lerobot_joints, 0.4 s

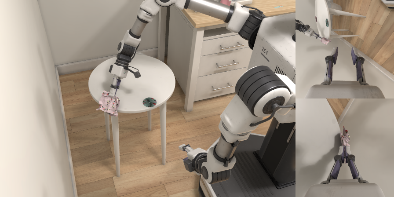R joints 113 30 84 66 -32 -44, 656 -364 676, 46 48 -75, 53 53 66, 2. L joints 123 3 117 88 -50 -78, 484 91 736, 7 -78 -62, -14 61 -78, 40. Torso joints 490. Camera 813 688 1662, -21 -69 -70, -96 29 0
{"right_j1.pos": 113.4, "right_j2.pos": 30.0, "right_j3.pos": 84.1, "right_j4.pos": 65.8, "right_j5.pos": -31.6, "right_j6.pos": -43.8, "right_grip.pos": 2, "left_j1.pos": 123.2, "left_j2.pos": 2.8, "left_j3.pos": 117.2, "left_j4.pos": 88.2, "left_j5.pos": -49.9, "left_j6.pos": -77.7, "left_grip.pos": 41, "t1.pos": 490.3}

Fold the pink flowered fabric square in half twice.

{"right_j1.pos": 111.8, "right_j2.pos": 37.3, "right_j3.pos": 85.4, "right_j4.pos": 72.3, "right_j5.pos": -39.5, "right_j6.pos": -57.1, "right_grip.pos": 6, "left_j1.pos": 123.2, "left_j2.pos": 2.8, "left_j3.pos": 117.2, "left_j4.pos": 88.2, "left_j5.pos": -49.8, "left_j6.pos": -77.7, "left_grip.pos": 41, "t1.pos": 490.4}
